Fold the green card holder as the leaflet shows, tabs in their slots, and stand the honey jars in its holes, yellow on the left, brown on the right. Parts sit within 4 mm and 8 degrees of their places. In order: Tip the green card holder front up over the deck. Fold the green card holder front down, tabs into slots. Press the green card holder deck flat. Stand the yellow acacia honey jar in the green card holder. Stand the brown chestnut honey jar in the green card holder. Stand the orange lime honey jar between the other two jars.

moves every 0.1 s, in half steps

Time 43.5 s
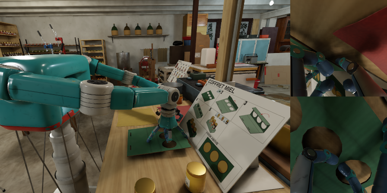C518 R521597394500600500509500400005t500490612i588500615m500509611r416500617e462531355 L535600429519572434505567574006t500501623i519500590m500481591r481500591e470547510

R498500501t500499500i499500500m500499500r499500500
R498502501t500498500i499500500m500501500
R498504501t500497500i500500501m500503500 L499496498500500500500
R497492497t500490500i504500498m500511500r496500497 Lt500498499
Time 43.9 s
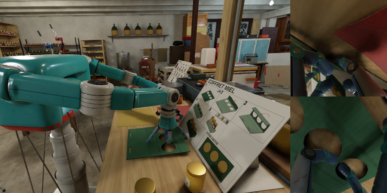C518 R521598395500600500509500400009t500488612i589500614m500510611r414500617e462532355 L535600429519572434505567574006t500501623i519500591m500481591r481500591e470547510

R496472498t500491500i506500496m500512500r493500495
R483464498i505500496
R461474496500498503500i503500497m500505500
R450486492i503500497
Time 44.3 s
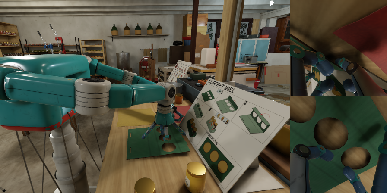C518 R516592394499600500510500400027t500480611i593500611m500520611r409500613e461529350 L535600429519572434505567574006t500500623i519500591m500481591r481500591e470547510

R451492493499500506500i503500497r497500497
R465496498r497500497 L498498501
R484498500r495500495
R496498498 Li501500500
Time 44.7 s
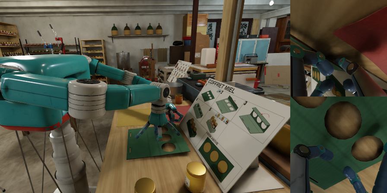C518 R510592393497600499510500400028t500479612i596500609m500520611r409500613e460528344 L535600429519572434505567574006t500500623i519500591m500481591r481500591e470547510

Rr495500495
hold
Rt500498501i500500501m500502502r497500497
Rt500487509i494500505m500513510r502500502
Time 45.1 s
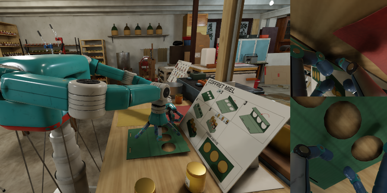C518 R510592393496600500510500400029t500479612i596500608m500521612r408500612e460528343 L535600429519572434505567574006t500500623i520500591m500481591r481500591e470547510

Rt500469514i485500510m500532514r511500507 Li500500501
Rt500458511i479500513m500543511r517500510
Rt500463504i483500509m500540503r517500509
Rt500475498i491500504m500526498
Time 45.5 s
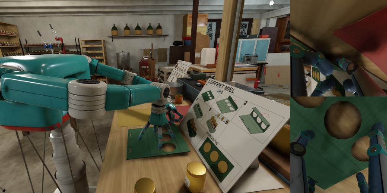C518 R510592393496600500510500400115t500436625i573500624m500564625r424500622e460528343 L535600429519572434505567574006t500500623i519500591m500481591r481500591e470547510

Ri497500500r505500502
Ri501500498
Ri503500497
R494502499500502500500t500499500i504500497
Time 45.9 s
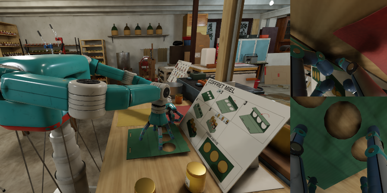C518 R510592393496600500509500400126t500428623i570500626m500572623r427500623e460528343 L535600429519572434505567574006t500500623i519500591m500481591r481500591e470547510

R489510499500504500500m500501500
R489520499500504500500
R492526499
R496528501 Lt500499500
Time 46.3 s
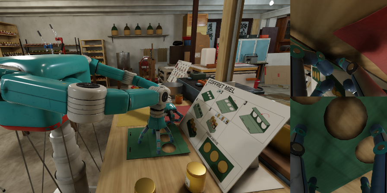C518 R508597393496600500507500400126t500427623i573500623m500573623r427500623e460531343 L535600429519572434505567574006t500500623i519500591m500481591r481500591e470547510

R497530500
R499532498
R497536497 Lt500497499i500500499
R497536497i498500501
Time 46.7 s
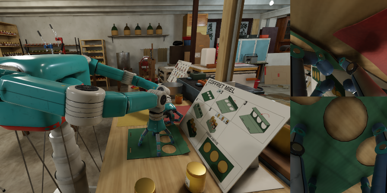C518 R509599393500600501507501400126t500426623i575500622m500574623r426500623e459532342 L535600429519572434505567574007t500501624i520500591m500481591r481500591e470547509

Rt500501500i496500502
R496532498
Rt500502500r502500501
Ri495500503m500498501
